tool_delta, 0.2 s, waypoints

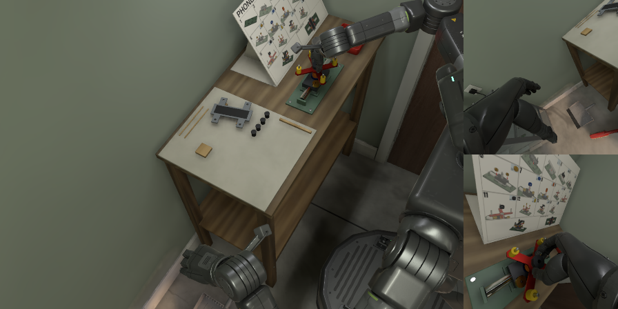R 177 1006 987, -1 100 3, -4 -3 100, 23, tips 15 26 124, 24 64 126, 7 64 125, -10 41 57, -21 41 52. L -137 938 295, 0 100 0, 82 0 -57, 96, tips 15 12 123, 21 -106 124, 4 -106 125, -13 -107 122, -28 -104 102. Base. Camera 1926, -9 84 54, 99 10 0

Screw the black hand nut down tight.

R500500500499496567485t504518495i498489497m500492497r499501499l500500499 L500500501500500500500 B500500500
